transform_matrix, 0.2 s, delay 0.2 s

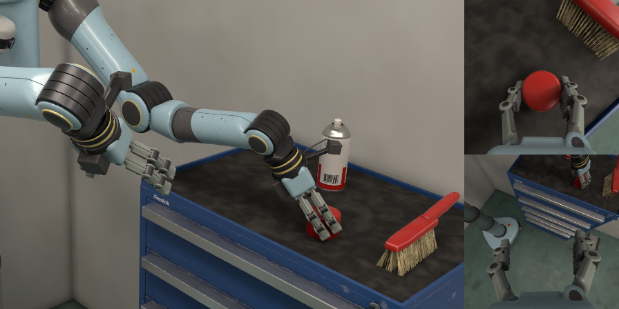R 622 -29 219, -25 62 -74, 90 43 6, 104. L 681 416 22, 36 44 -82, 77 -64 -1, 63. Camera 1443 -688 677, -63 68 -37, 72 70 6
right matrix: -0.358 0.900 -0.249 0.622 0.653 0.432 0.623 -0.029 0.668 0.061 -0.742 0.219; gripper: 0.104
left matrix: 0.530 0.766 0.364 0.681 0.626 -0.643 0.442 0.416 0.573 -0.006 -0.820 0.022; gripper: 0.063

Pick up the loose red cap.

left matrix: 0.546 0.732 0.407 0.683 0.658 -0.676 0.333 0.388 0.519 0.086 -0.851 0.076; gripper: 0.054
